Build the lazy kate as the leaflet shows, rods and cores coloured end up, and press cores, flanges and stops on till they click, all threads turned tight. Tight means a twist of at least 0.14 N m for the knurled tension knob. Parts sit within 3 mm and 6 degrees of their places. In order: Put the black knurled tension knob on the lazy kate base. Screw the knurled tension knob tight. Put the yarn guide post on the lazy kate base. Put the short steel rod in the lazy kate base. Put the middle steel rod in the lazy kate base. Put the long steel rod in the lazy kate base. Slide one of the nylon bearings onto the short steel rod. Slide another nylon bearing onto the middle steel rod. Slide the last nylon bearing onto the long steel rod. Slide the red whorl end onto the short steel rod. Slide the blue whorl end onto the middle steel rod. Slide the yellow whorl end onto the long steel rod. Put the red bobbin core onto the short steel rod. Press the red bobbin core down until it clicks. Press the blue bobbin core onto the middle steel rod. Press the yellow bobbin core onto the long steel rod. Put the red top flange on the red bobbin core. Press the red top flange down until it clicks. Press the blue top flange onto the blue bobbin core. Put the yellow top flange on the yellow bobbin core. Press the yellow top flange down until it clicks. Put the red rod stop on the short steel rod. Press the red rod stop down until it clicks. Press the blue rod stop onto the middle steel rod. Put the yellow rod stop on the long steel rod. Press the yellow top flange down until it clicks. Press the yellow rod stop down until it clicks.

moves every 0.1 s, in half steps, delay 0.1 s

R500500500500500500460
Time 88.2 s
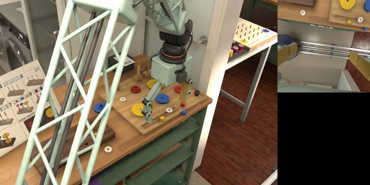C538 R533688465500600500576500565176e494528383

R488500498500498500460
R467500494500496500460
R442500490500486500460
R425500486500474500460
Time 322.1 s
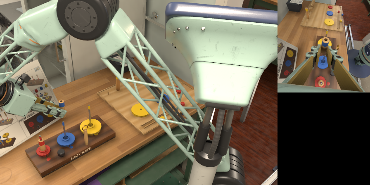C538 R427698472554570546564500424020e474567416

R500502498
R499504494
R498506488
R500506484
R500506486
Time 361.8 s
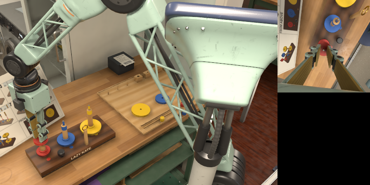C538 R411715455500600500582500443023e496554425

hold
R500508500
R500514500
R500518500
R500524500
R500530500
R500534500
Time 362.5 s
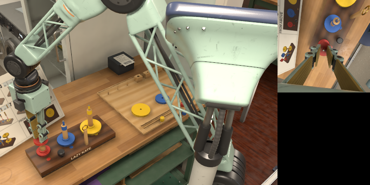C538 R411715455500600500582500443023e495554425

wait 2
R500526500
R500516500
R500510500
R500504500
hold
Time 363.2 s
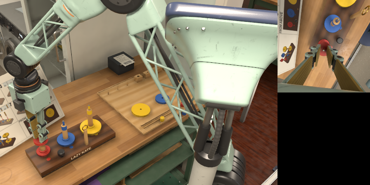C538 R411715455500600500582500443023e496554425

R500502498
hold
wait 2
R500484500
R500462502
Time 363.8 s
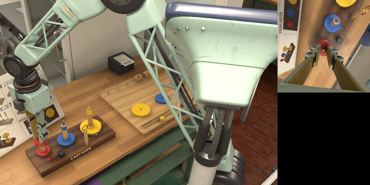C538 R411715455500600500582500443023e496554425

R507434507
R518422513500500500540
R541420530498500500540
R562430548498500498540
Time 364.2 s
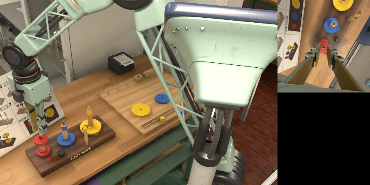C538 R413701457499600501582501443023e506548423

R578452563500500498540
R587472568500500498540
R591492571502500498540
R592504573502500498526
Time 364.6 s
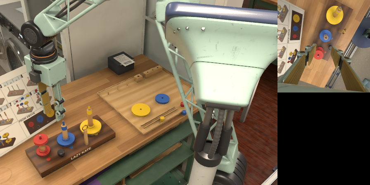C538 R429692470498600499582501443070e520543426

R591514571
R594520573
R591524571
R591526569
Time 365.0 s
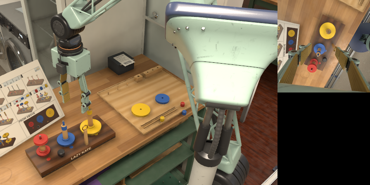C538 R448695484498600499582501443089e529541431

R589530570
R589532572
R589536570
R589536570
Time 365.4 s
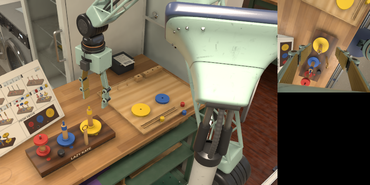C538 R468702501498600499582501443089e534541437

R589538570
R589536570
R589538568
R589538568
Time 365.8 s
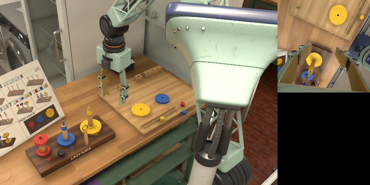C538 R484708513498600499582501443089e538543446

R589538570
R589536570
R589538570
R589536570
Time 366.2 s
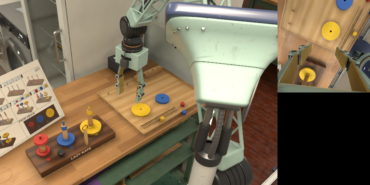C538 R502715527498600499582501443089e543546457

R589538570
R589538570
R589538570
R589538570
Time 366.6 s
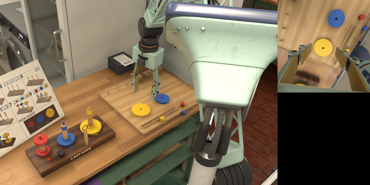C538 R520723541498600499582501443089e549550470

R587536568
R580534563
R564528549
R543520534
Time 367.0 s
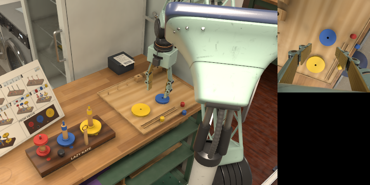C538 R537729554498600499582501443089e556556481

R520510515
R507504505
hold
hold
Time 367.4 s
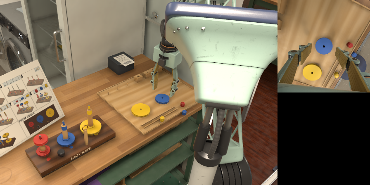C538 R541731557499600500582501443089e557556482

R500516500
R502530500
R502546500
R500550500
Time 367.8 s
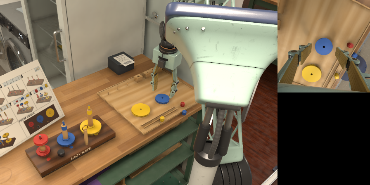C538 R541735557500600500582500443089e556559486

R500544500
R500532500
hold
R500506500
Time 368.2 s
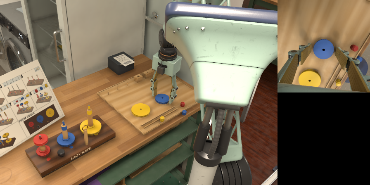C538 R541743557500600500582500443089e555562490

R500500500
R500500500500500500460
R500500500500500500460
R500500500500500500460
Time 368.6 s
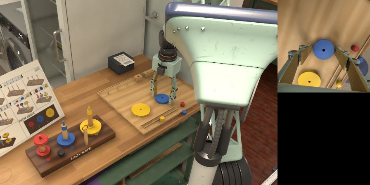C538 R541743557500600500582500443087e555562490

R500500500500500500460
R500500500500500500490
R500500500500500500490
R500500500500500500490
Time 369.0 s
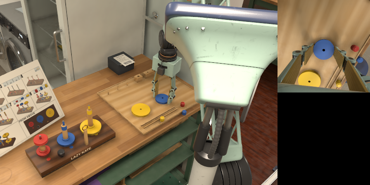C538 R541743557500600500582500443074e555562490

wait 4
R493482497
R486462490
R463446471
R441444456
R425446442
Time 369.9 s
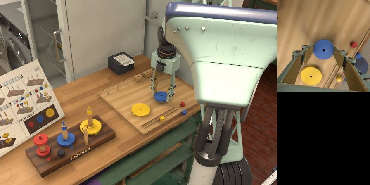C538 R536736553500600501582501443074e552556481

R420448439
R418452439
R418452439
R418452437
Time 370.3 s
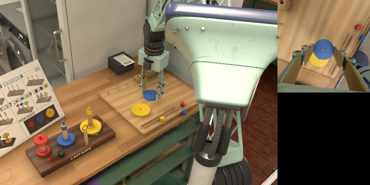C538 R520725541501600502582500443074e546549467

R418452437
R420452439
R418452439
R418452439
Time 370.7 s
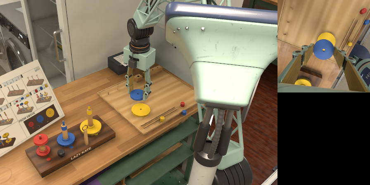C538 R504715528501600502582500443074e542545454

R418452439
R418454437
R418454437
R418454437
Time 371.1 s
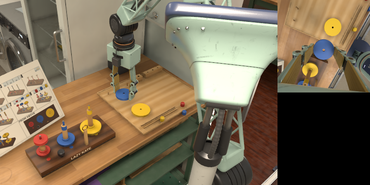C538 R487705516501600502582500443074e539542442

R418454439
R416458438
R414462436
R412466436
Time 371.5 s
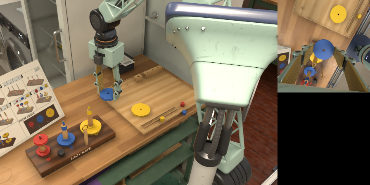C538 R470696503501600502582500443074e536540434

R412472436
R411484434
R413500434
R423526443
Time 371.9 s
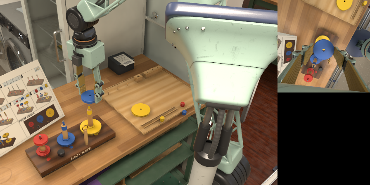C538 R452691490501600502582500443074e529541429

R439550454
R462556473
R484546488
R498524498
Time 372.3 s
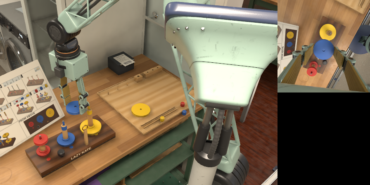C538 R441700481501600501582500443074e520544431

R500510502498502502500
hold
hold
R498502498
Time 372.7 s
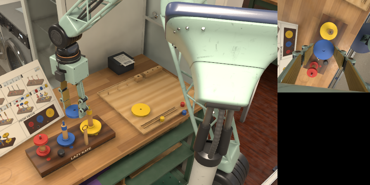C538 R441702482500600500582500442074e520544432

R493502495
R484504488
R477502481
R470502474
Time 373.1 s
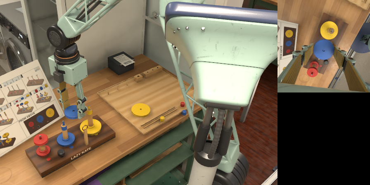C538 R439703480500600500582500443074e518545431

R465502471
R466504473
R472504478
R482502485
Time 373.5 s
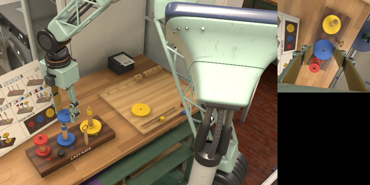C538 R433703474501600500582500443074e514546429

R491504491
R495508497
R500512500
R500514500
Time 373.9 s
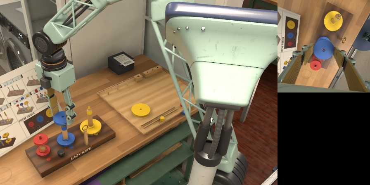C538 R431705473500600500582500443074e513547430

R500516500
R500520500
R500524498
R500524498
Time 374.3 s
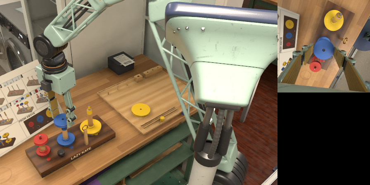C538 R431708473500600500582500443074e510548431

R500518498
R500514500
R500512500
hold
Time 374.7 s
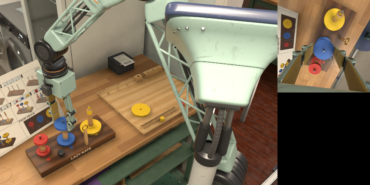C538 R431712472500600500582500443074e509549432

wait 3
R500506500
R500510500
R500514500
R500518500
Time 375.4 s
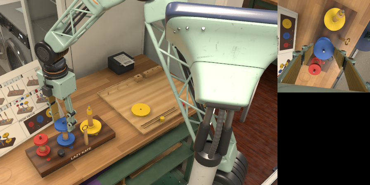C538 R431713472500600500582500443074e508549432

hold
hold
R500508500
R500502500
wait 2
R500502500500500500512
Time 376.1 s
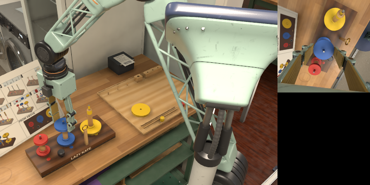C538 R431713472500600500582500443074e508549432

hold
hold
hold
hold
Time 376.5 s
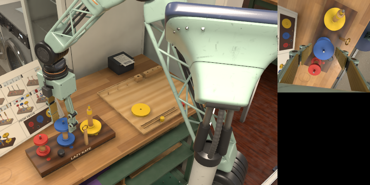C538 R431713472500600500582500443086e508549432

hold
R500480500
R505460503
R520446515
R541450530500500500524
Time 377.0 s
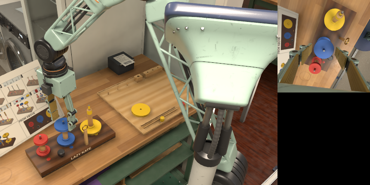C538 R431708473500600500582500443086e513547430

R568468549
R584492562
R591516569
R593526569
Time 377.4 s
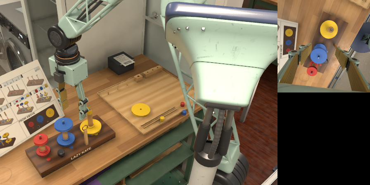C538 R445703483498600499582501443102e523544433

R591532567
R591538567
R591540565
R589542566
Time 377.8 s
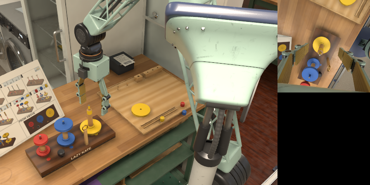C538 R464710497498600499582501443110e529544441

R589542566
R589542566
R591542565
R591542565
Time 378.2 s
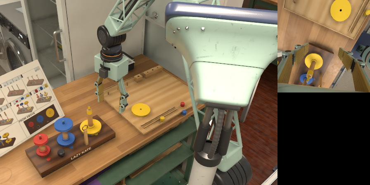C538 R482718510498600498582501443110e533546451

R589542566
R589542566
R586542564
R581540559
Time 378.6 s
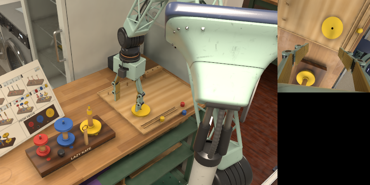C538 R500726524498600498582501443110e538549463

R564532547
R545520532
R523510517
hold
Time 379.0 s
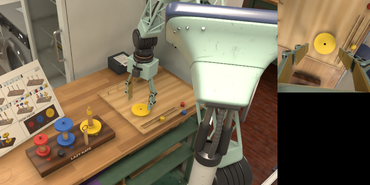C538 R512731532498600499582501443110e542552470

R500502500
hold
hold
hold
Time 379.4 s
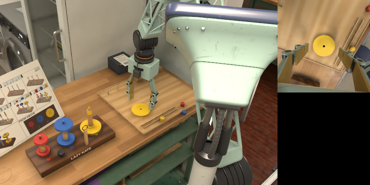C538 R512732533499600500582500443110e541552469

R500512500
R500528500
R500546502
R502552502
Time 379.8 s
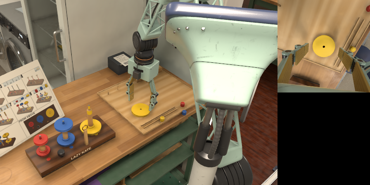C538 R512736533500600500582500443110e539554473

R502544500
R500528500
R500514500
hold
